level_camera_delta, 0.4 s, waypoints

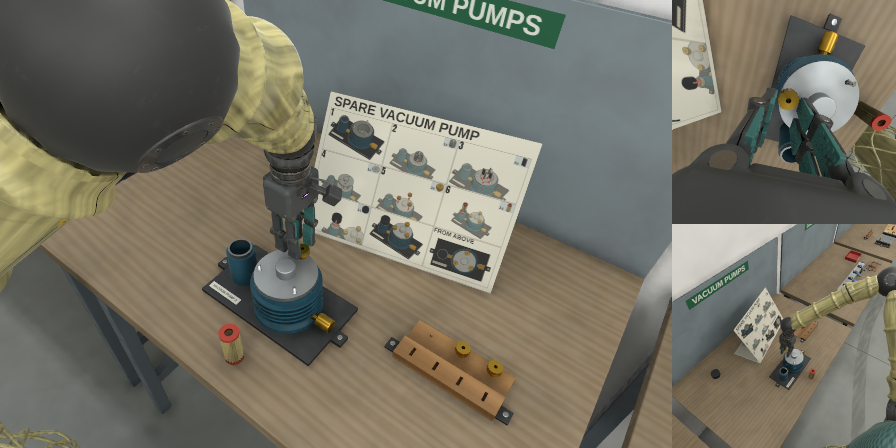R -63 635 607, 0 100 -1, -59 0 -81, 29. Base. Camera 1653, 1 70 71, 100 -2 0

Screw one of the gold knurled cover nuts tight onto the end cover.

R500499491 B500500500
